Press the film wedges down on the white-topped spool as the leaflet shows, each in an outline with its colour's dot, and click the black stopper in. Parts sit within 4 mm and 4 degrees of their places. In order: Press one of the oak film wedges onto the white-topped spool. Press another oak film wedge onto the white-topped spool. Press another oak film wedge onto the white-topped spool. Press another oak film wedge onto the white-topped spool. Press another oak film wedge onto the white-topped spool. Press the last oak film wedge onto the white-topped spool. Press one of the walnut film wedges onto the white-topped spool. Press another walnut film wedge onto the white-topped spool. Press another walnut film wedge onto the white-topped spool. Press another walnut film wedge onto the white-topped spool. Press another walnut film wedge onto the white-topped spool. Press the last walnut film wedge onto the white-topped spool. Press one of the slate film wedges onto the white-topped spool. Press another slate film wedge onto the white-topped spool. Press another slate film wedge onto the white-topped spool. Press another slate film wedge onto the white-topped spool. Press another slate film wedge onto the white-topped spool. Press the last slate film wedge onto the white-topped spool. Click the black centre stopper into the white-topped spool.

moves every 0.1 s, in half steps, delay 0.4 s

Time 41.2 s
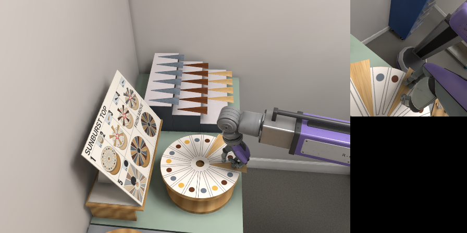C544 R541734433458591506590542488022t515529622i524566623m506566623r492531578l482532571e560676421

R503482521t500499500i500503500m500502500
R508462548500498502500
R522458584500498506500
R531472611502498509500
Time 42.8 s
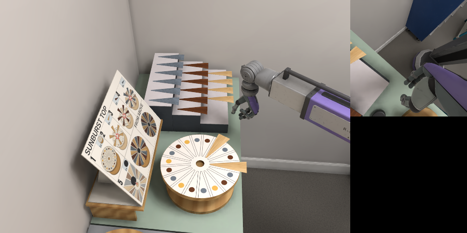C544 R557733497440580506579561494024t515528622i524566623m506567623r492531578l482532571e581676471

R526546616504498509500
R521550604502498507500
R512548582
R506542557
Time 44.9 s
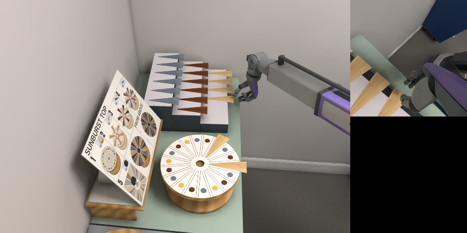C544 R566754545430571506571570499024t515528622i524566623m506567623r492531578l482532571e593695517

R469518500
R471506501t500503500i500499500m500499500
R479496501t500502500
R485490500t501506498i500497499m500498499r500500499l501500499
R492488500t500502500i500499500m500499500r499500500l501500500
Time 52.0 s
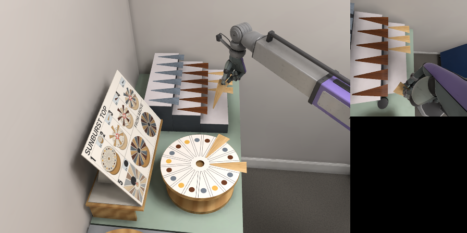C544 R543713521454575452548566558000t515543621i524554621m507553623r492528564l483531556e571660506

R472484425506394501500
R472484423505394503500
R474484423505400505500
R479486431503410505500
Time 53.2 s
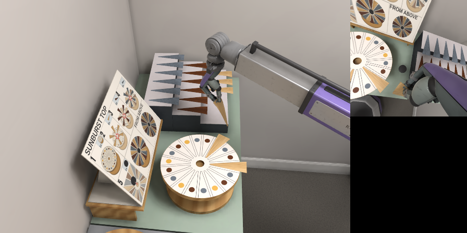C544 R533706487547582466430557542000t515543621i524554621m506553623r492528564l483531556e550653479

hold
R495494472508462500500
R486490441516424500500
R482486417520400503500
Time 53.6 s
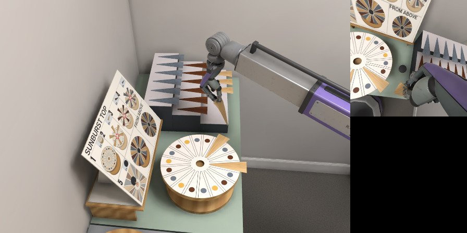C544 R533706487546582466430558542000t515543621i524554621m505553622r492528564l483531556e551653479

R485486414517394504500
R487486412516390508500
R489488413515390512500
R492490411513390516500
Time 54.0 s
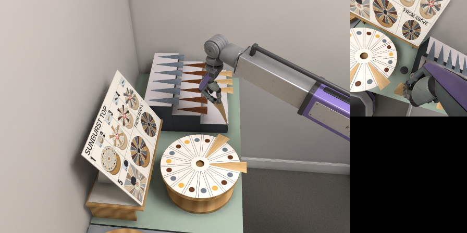C544 R532705482553583482421556527000t515543621i524554621m506553622r492528564l483531556e548652472

R495492414510390517500
R495492414499390510500
R493492416492390500500
R487494414488390489500
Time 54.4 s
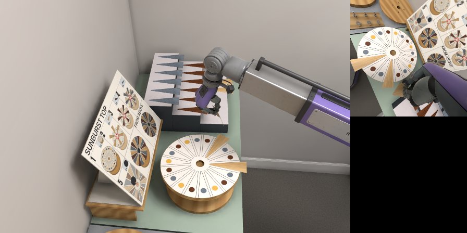C544 R528703466543585531419551472000t515543621i524554621m506553622r492528564l483531556e550650450

R485496412488390482500
R484502409491394479500
R484508407495402480500
R488520418498434483500
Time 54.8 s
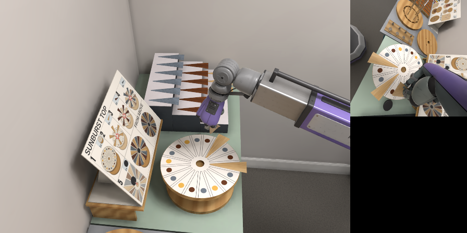C544 R526701449503586551458547423000t515543621i524554621m506553622r492528564l483531556e554649436

R495532433500470484500
R503540449504494484500
R510540459505500487500
R516536461
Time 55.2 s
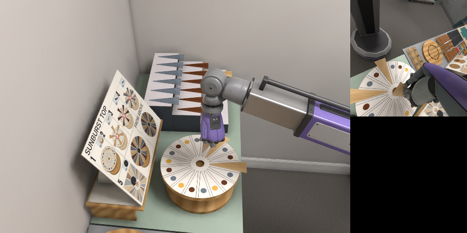C544 R521702431480589540526544414000t515543621i524554621m506553622r492528564l483531556e544649425

R519532459
R519532459
R517532465
R515524475
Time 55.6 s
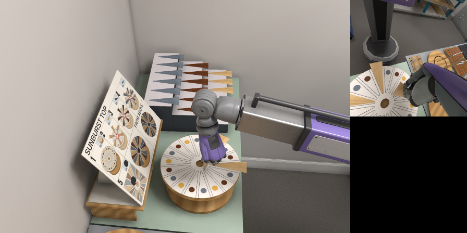C544 R521709419484590540542543420000t515543621i524554621m506553622r492528564l483531556e539656414

R510514484
R506506493
R502502499
hold
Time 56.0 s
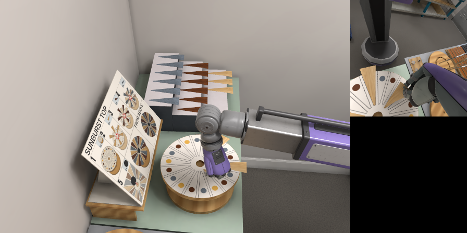C544 R525716411485590540542543420000t515543621i524554621m506553622r492528564l483531556e542662407

hold
hold
hold
hold
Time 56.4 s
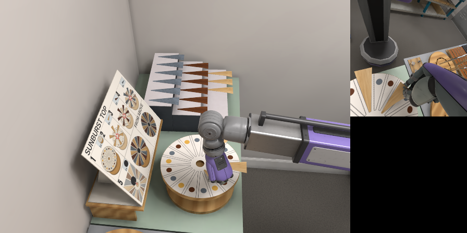C544 R526719409485590540542543420000t515543621i524554621m506553622r492528564l483531556e543664405

hold
R500508492501502496500
R501520482501504494500
R502526478t500511496i498493498m500493497
R505524481
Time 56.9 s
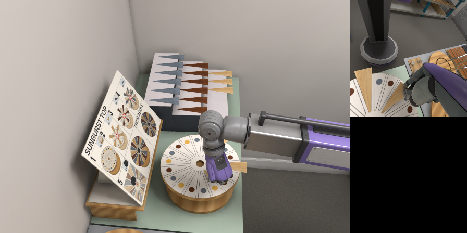C544 R526719409485590540542543420000t515543621i524554621m506553622r492528564l483531556e543664405

R508528485
R509532490
R506534491
R506534491
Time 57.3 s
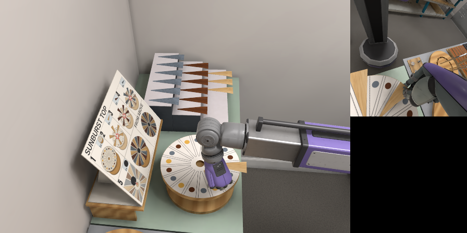C544 R526723405488590541542542420000t515543621i523554621m506553623r492528564l483531556e542667402

R506534491
R504532491t500509496i499496499m499494497
R503520495t500503499i500499500m500498499r500500499
R500508498500500500500t500499500i500501500m500501500r499500500
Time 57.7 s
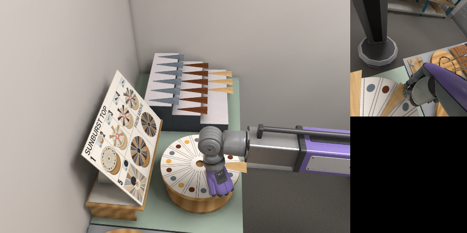C544 R527729403488590541542542420000t515542622i523553621m506553623r492528564l483531556e543672400

Rr499500500
Rt500499500i500501500m500501500r500500499
Rt500499500m500501500r500500499
Rt500497500i500503501m500504500
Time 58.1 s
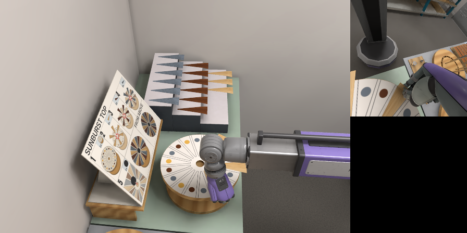C544 R528735401488590541542542420000t515542622i523554621m506553623r492528564l483531556e544678398

Rt500493500i500506502m500509500r500500503l500499504
Rt500490500i500510501m500513499r500500505l500500505
Ri500511501r500502508l500500506
Rt500495500i500509500m500504500r500502506l500500506
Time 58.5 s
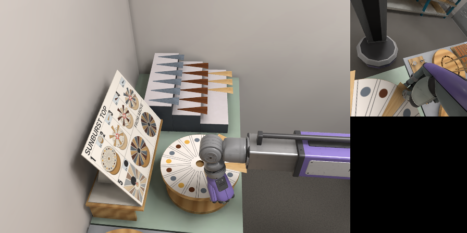C544 R528735401488590541542542420000t515540622i523556621m506555623r492528565l483531556e544678398

Rm500500501r500501503l500501508
R502502500r500501505l500502507
R502518499i501502499m500499500r500501503
R503532497i501498500r500501502
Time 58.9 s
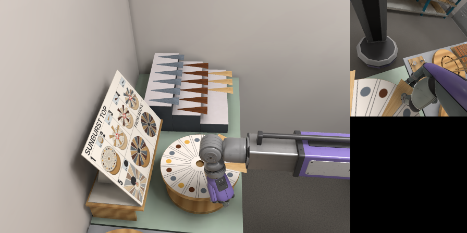C544 R528735401488590541542542420022t515531622i523567623m506567622r492529572l482531562e544678398

R505526497i500496500l500500502
R505508497
R510496486497504503500l500500501
R514486477496506507500t501506499i500501500m500498499
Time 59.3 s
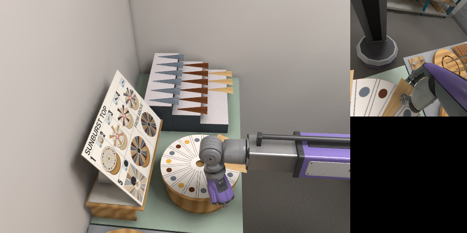C544 R528737401488590541542542420025t515529622i524570622m506567623r492531577l482532569e544679398

R514462479496504509500t501511497i500498500m500495499r500499496l501500497
R508442492496500509500t502515495i499495499m500492498l502499496
R501438504497500505500t500496501i500499500m500502501r499500501l500500501
R495448519
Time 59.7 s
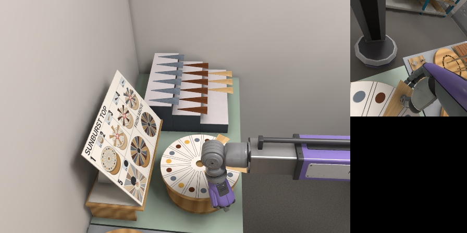C544 R529739399487591540540542419023t515528622i524567623m506566623r492531578l482532570e545681397

R485468542
R475486566
R466504584500504500500
R463516596500506500500
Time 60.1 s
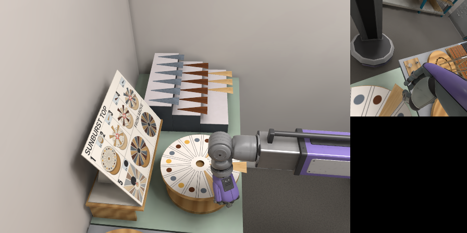C544 R530729397483591539537542417013t516536620i523565622m506563622r491531577l482531569e550673396

R467526597502506500500
R472532592
R485536568
R495536544
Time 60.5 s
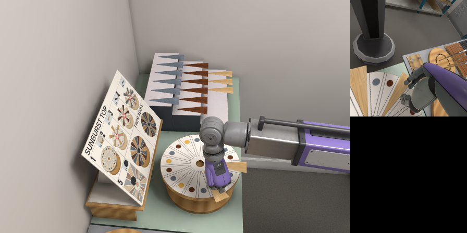C544 R524727411484591538536542416022t515529622i524566623m506566623r491531578l481532570e544670406

R501524521
R503506503
R510492478
R515484456m500503501
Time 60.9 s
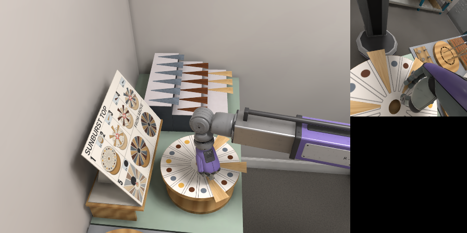C544 R519734427485591539534542416022t515529622i524566623m506566623r491531578l481532570e538675421

R512494462
R506510483m500501500
R502514499m500499500
R503504497
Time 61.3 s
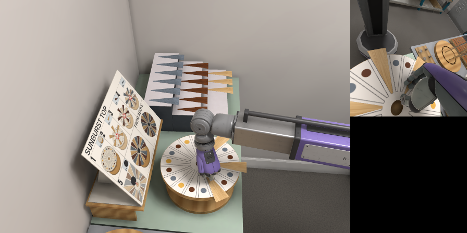C544 R520735426485591539534542416021t515529622i523565623m506565623r491531578l481532570e538677422

R505492481m500501501
R508484461m500503501
R507494465i500502501
R504510484m500501500
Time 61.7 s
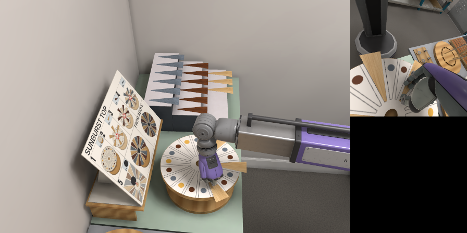C544 R521735422485591539534542416020t515529622i523564622m506564622r491531578l481532570e540678417

R502514499
R502504499
R508494485
R514486470i501503500
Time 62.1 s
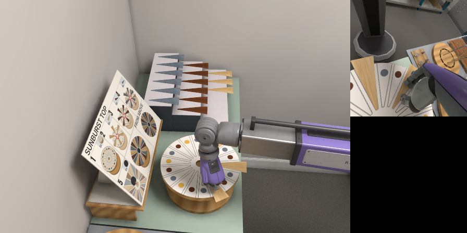C544 R522735416485590540534543416023t515529622i524567623m506567623r491531578l481532570e541676412

R513494472
R507510487
R502514500i500499500
R500506502
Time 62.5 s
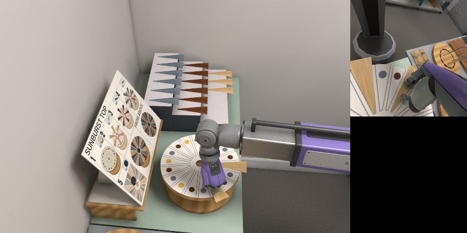C544 R523735414485591539534542416022t515529622i523566623m506566623r491531578l481532570e542677411

Ri500501500
Ri500502500
R499504504i500503500
R501488513500502500500t500499500i500504501m501503501
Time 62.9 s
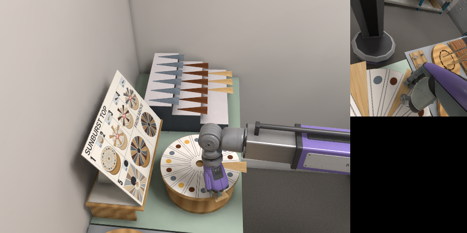C544 R524735411485591539534542416021t515529622i524564623m506565623r491531578l481532570e544678408

R506462526500508500500i500505501
R514444551501532502500i500502500
R522444582505568505500i500499500m500500499
R525460605508596508500
R527478612510606509500
R526492608511606507500
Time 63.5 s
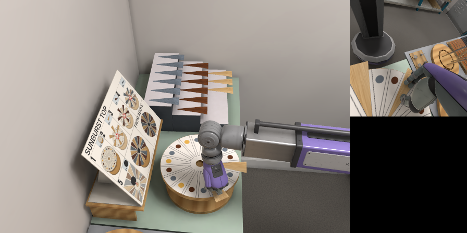C544 R524733413486591539533542415024t515528622i524568623m507567623r491531578l481532570e544675410

R525498603508608500500
R522502601505608495500
R519506602501606490500
R519508602497606489500
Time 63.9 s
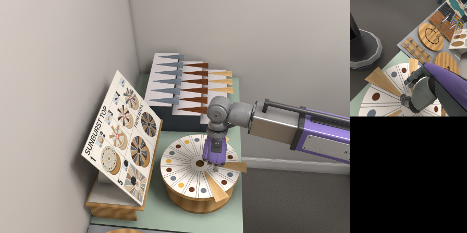C544 R530724432506589546480546413024t515528622i524567623m507567622r491531578l481532570e552668425

R521510602497608489500
R524512599496606491500
R527512598498606491500
R527514596498606491500
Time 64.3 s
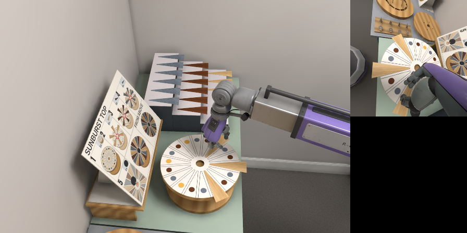C544 R535724452539587531429550451024t515528622i524567623m507567622r491531578l481532570e555668441

R529514596498608493500
R532516595498606493500
R534516593497606495500
R536518592497606495500
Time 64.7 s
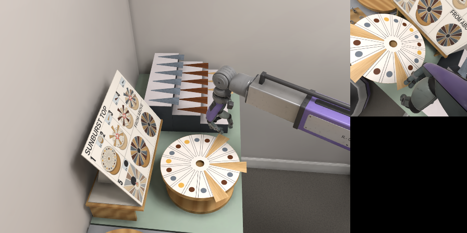C544 R540727470554584491417555509024t515528622i524567623m507567622r491531578l481532570e557670461

R538518592495608497500
R537518588494606499500
R538520586494606499500
R540522587496608501500
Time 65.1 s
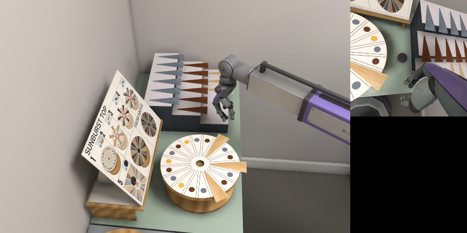C544 R545730488536580453447559561024t515528622i524567623m507567622r491531578l481532570e563673480

R539522588495608503500
R540522585495604503500
R538524584495604503500
R536526584497602503500
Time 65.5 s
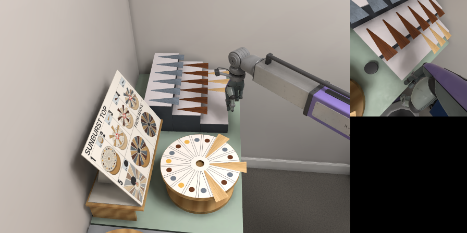C544 R551734506495577437502563577024t515528622i524567623m507567622r491531578l481532570e573677496

R533526581499596506500
R532526578500588506500
R528526575501580504500
R526528577501566502500
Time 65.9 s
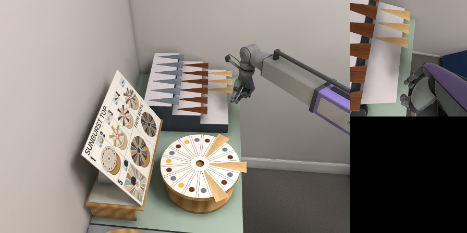C544 R557738524451574454552567553024t515528622i524567623m507567622r491531578l481532570e584682508

R528532586501544502500
R526534585502522500500
R519532571500508500500
R512526549
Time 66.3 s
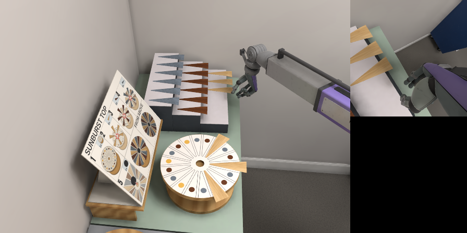C544 R563744542431572492570570513024t515528622i524567623m507567622r491531578l481532570e591687516

R506516526
R503508511
hold
R500500498
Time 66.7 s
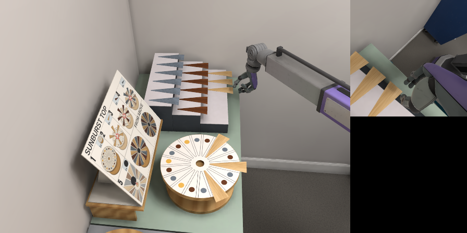C544 R568751559430571506571570498024t515528622i524567623m507567622r491531578l481532570e594693530

hold
hold
hold
hold
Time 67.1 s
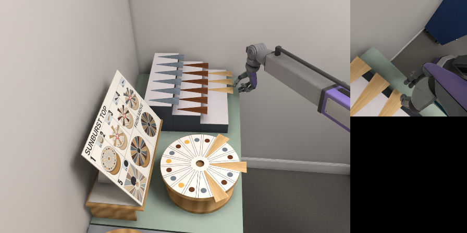C544 R568754562430571506571570498024t515528622i524567623m507567622r491531578l481532570e594695533

hold
R499498496
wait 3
R486508498502500500500
R473518499t500501500i500499500
R467516500m500499501
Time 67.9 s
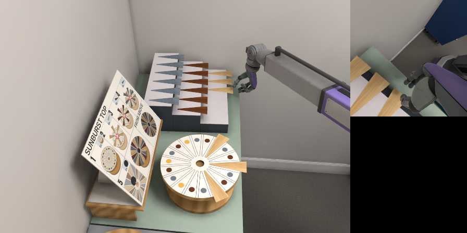C544 R568754562430571506571570498024t515528622i524567623m507567622r491531578l481532570e594696533

R471506501t500502500i500496500
R477496500t500503500m500496500
R484490500t500504499i500496499m499498499r500500499
R492488500t500501500i500498500m500498500
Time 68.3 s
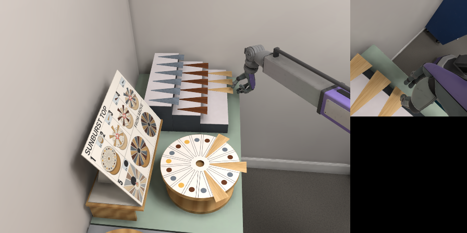C544 R565756562430571507571570499024t515528622i524567623m507567622r491531578l481532570e592697533

R496488499t500503500i500498499m500496500
R499492498t500502500i499500500m500499500
Rt501508497i499497499m500496498r501499497l501500498
Rt500501500i501500500m500498500r501500500l501501501
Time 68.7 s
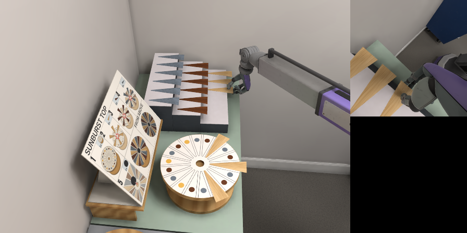C544 R561756563430571507571570499017t515531622i524563623m506564623r491531578l481532570e587698533

Rt499502501i501499500m500497501
Rm500498501r500500501
Rt500503500m500496500
Rt500504500i500499500m500495500
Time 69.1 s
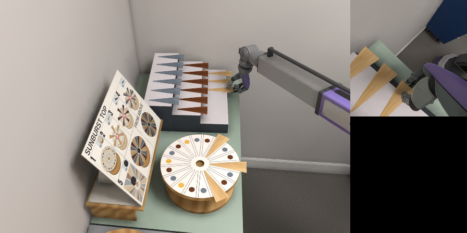C544 R560755562430571507571570499011t516535621i523561622m506562622r491531577l481532570e586697533

Rt500504500i500499500m500495500
Rt500504500i500498499m500495500
Rt500504500i500496499
Rt500499500i500499500
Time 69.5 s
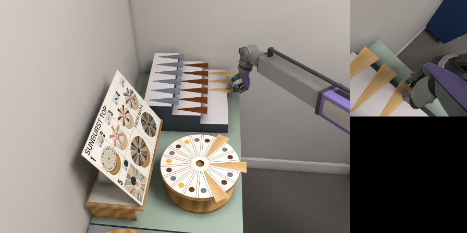C544 R560755562430571507571570499007t515537622i524560622m506558623r492531578l482532571e587697533

Ri500502501m500499500
Ri500501500m500499499
Ri500497499
hold
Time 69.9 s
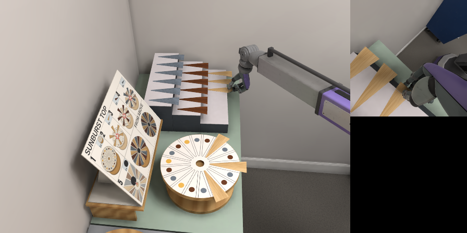C544 R560755562430571507571570499000t515540622i524557622m507553624r492531578l482532571e587697533

Ri500502501
hold
hold
Ri500498500
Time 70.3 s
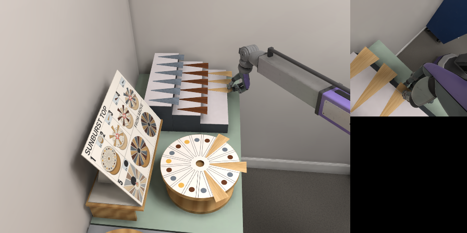C544 R560755562430571507571570499001t515539622i524556621m507553623r492531578l482532571e587697533

Ri500495499
Ri500495499
Rt500501500
Rt501507498i499498500m499497499r500500498l500500499
Rt501512495i499496499m499494497r500499496l501499496
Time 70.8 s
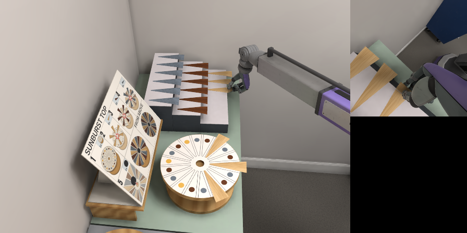C544 R560755562430571507571570499002t515539622i524558622m507553623r492531578l482532571e587697533

Rt502515493i498495498m499492496
Rr500499496l502499496
Rt501514494i499494498m499491496r500499496l502500496
Rr500499496l502500496
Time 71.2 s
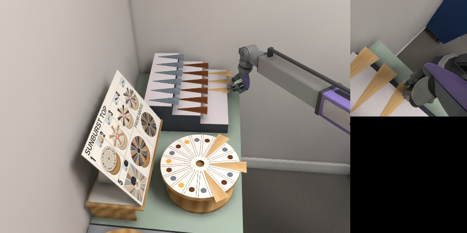C544 R560755563430571507571570499000t515540622i524554621m506553623r492531578l482532570e587697533

Rr500499496l501499496
Rr500499496l500499496
R499490498i498495498r500499496l500499496
R494478499r500499496
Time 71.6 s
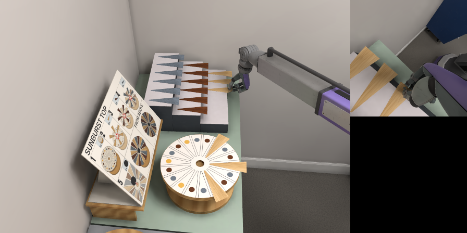C544 R560755563430571507571570499000t515541621i523553621m506552623r492530573l483531564e586697533

R488464499500500502500r500499496l500501498
R482450499
R477440500
R477434500r500501498
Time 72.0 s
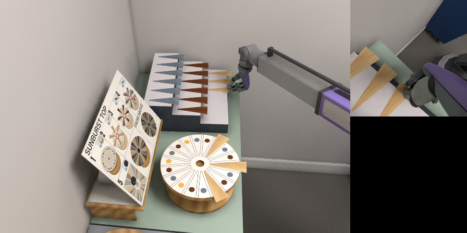C544 R560754563430571507571570499000t515541621i523553621m506551623r492528568l483530559e586696533

R479428501
R482428499t500512495r500501498
R488416499
R499402498
